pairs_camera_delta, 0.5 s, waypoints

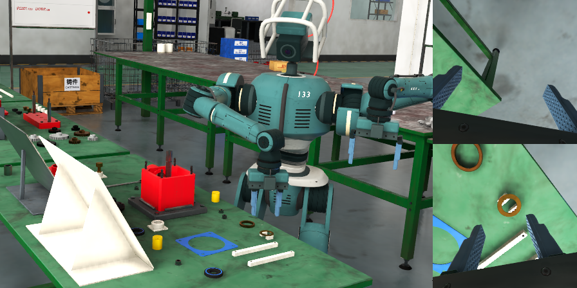R 141 193 1710, -5 97 23, 100 3 8, 56. L 437 50 1667, -6 97 23, 96 12 -25, 110. Base. Camera 654, 6 -97 -23

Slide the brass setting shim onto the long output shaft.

R: position x=+6 y=+58 z=+22 rotation rx=-0.3 ry=-0.5 rz=+0.1 | L: position x=+0 y=+0 z=+0 | base forward=+0 left=+0 turn_left=+0.0
